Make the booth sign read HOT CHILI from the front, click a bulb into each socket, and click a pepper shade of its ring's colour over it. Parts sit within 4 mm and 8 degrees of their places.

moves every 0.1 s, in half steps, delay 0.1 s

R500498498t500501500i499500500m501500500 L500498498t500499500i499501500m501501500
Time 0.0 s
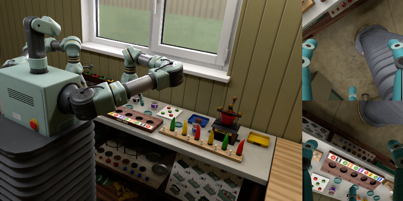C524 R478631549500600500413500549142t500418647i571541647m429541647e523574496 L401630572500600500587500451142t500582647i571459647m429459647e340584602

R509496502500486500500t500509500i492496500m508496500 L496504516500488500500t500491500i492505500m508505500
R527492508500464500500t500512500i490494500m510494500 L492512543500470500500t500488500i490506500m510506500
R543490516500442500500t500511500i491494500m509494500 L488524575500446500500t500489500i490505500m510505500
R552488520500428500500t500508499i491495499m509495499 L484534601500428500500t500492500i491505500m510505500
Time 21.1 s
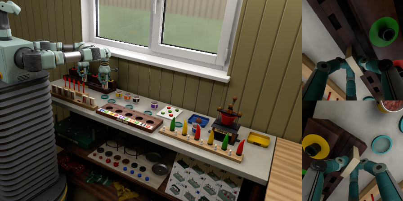C524 R419674709500600501450501414006t500484646i503507643m494507643e411599640 L371673740500600501552499585007t500516646i506493642m496493643e305611712

R497496497t500509496i490493494m509494494 Lt500490496i491506495m510507494
R497494497t500499500i501500500m499500500 L497494497t500501500i501500500m499500500
R497490497t500498500i502501500m498501500 L497490497t500502500i502499500m498499500
R496468493t500498500i503501500m498501500 L494468493t500503499i502499499m498499499
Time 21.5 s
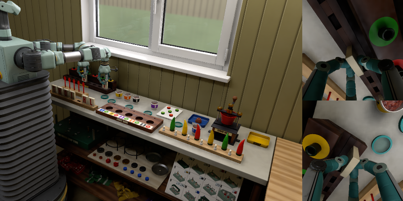C524 R418673709500600501450501413011t500481646i505508644m492508643e411598640 L371673739500600501552499585011t500519647i508491643m494491644e305611712

R491442488t500497500i503502500m497502500 L491442488t500503499i503498499m497498499
R476422463t500488500i516507502m488506502 L475422465500500500500t500512500i512495503m485494502
R457420435i517506502m486506503 L457420437i514495504m484494503e445476535
R438434409t500494500i515505502m488505503 L438434409t500506500i513496503m486496502
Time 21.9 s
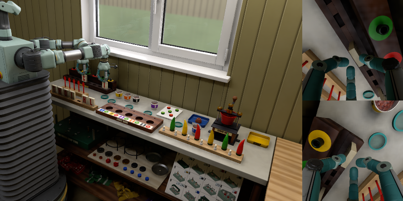C524 R416664706500600501450501413032t500471646i517513645m483512645e415591635 L369664736500600501552499585032t500529646i517488645m483487645e300606716

R422452396i508502501m493502501 L425452393i508498502m492498501
R409468395m496501501 L418470387t500499500
R400482399t500501500 L415484385498498500500
R393488405 L413492386i501499500
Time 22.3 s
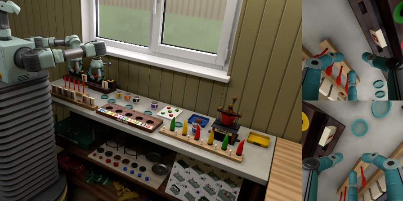C524 R404658690500600502450502414042t500470646i525515646m475515646e423585622 L357658719501600501552499585042t500530646i524486647m476485646e287607722

R391492406498498500500i501500500m499500500 L413494386
R391494406 L411496386499498502500e457530509
R391494406 L411496384499498502500i501500500
R391494406498500500500 L411496384
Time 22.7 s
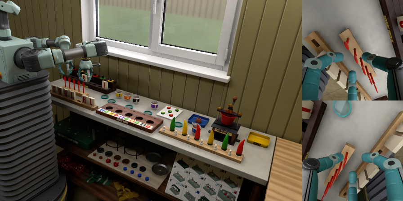C524 R387657675500600501450501413043t500470646i525515646m475515647e426584618 L344657701500600501551499586042t500530646i525485646m475485646e279611724

R392498410 L416498387498498500500e478516503
R405520419496500501500 L423520400e482524501
R421544431 L436544417496498501500
R447564456 L457566445
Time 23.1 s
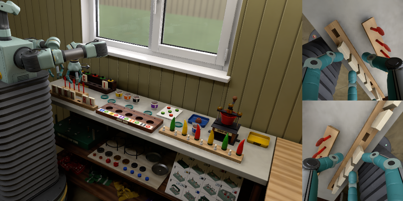C524 R373658663500600501450501413043t500470646i525515646m475515647e425584618 L333658686501600501550499587043t500530646i526485646m475485646e276613724

R471570474 L478570470
R489552488 L491552488
hold
hold
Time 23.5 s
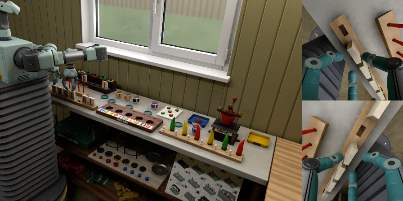C524 R369669659500600500450500413043t500470646i525515646m475515647e425593621 L329669682500600499550501587043t500530646i526485646m475485646e274621722

R498500499
hold
hold
hold
hold
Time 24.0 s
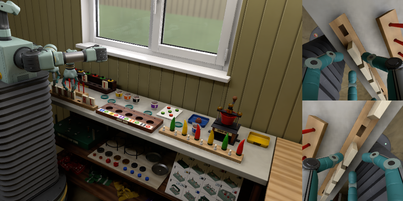C524 R368669659500600500450500413043t500470646i525515646m475515647e425593621 L329669681500600499550501587043t500530646i526485646m475485646e274622722

R500498500 L502500500
hold
R500498500
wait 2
R500506498502498500500t500505500i496498500m504498500 L498506499502498500500t500495500i496502500m503502500
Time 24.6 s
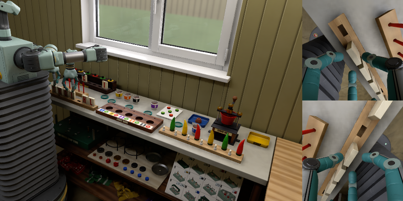C524 R369669659500600500450500413043t500470646i525515646m475515647e425593621 L330669682500600499550501587043t500530646i526485646m475485646e274622722

R500514498 L496514499
R500526498t500505500i496498500m504498500 L496526499t500495500i496502500
R500532498t500505500i496497500m504497500 L498532499t500495500i496502500m503502500
R500532498t500505500i496497500m504497500 L498534499t500495500i496502500m503502500
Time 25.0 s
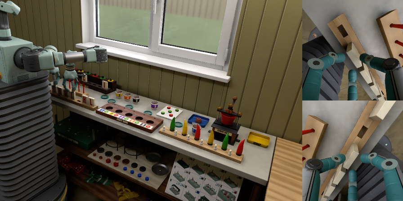C524 R369673659500600500451500413032t500477646i521513646m479512647e425595621 L329672682500600500549500587033t500523646i521487647m478487646e273624722

R500528498t500505500m504497500 L498530499t500495500i496503500
R498520499t500505500i496498500m504498500 L498520499t500495500i496503500m503502500e498502499
Rt500505500i496498500m505498500 L498510499t500495500i496503500m503502500e500490502
R498504499t500500501i496498500m505498500 Lt500495500i496502500
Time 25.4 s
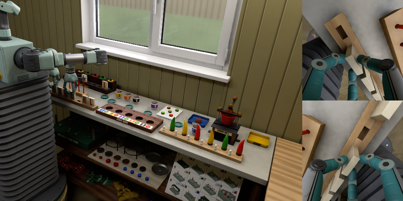C524 R369676660500600500451500413023t500482647i517510647m483510647e425598621 L329677682500600500549500587024t500518647i517490647m481489646e272626721

Rt500499500i496497500m500499500 Lt500501500i501500500m503502501
Ri496497500 L500500498i501500500m503503501
R500500498i496497500m498500500 Lm504503500
Ri495497500 Lm505504500
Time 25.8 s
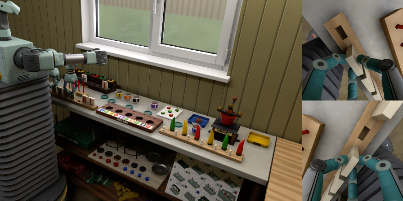C524 R369677659500600500451500413020t500480647i514509647m484509647e425598622 L329677682500600500549500587022t500519647i517490647m484490647e272624722

R500496498t500508497i492495496m508495496 L498494499t500493497i492505496m508505496
R498470499t500522489i477486483m525486484 L498468499t500478489i475515484m523514484
R498438499t500532479i467479467m536479469 L498436499t500468479i464521470m534520469
R498398499t500535475i470477466m531479469 L500396498t500465475i469521470m531522467
